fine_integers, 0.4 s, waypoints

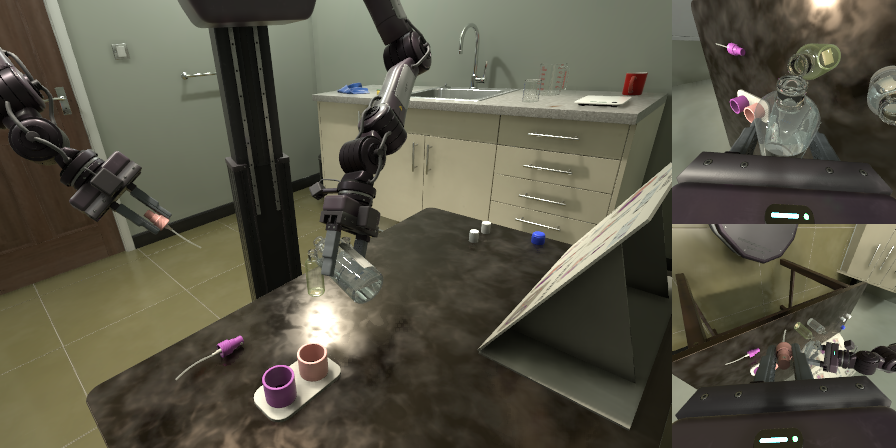R 281 -275 177, 24 65 -72, -39 75 54, 21. L 463 -9 86, 41 -44 -80, -28 78 -57, 63. Base. Camera 978 -237 436, -83 36 -42, 42 91 -6
28143,-27526,17655,-4117,25885,9192,2149,46329,-911,8593,-5641,26518,-7718,6330,0,0,0

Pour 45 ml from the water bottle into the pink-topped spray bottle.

28189,-27600,17699,-4141,25895,9160,1248,46518,-1849,8194,-5654,26565,-7603,5340,4,2,-5
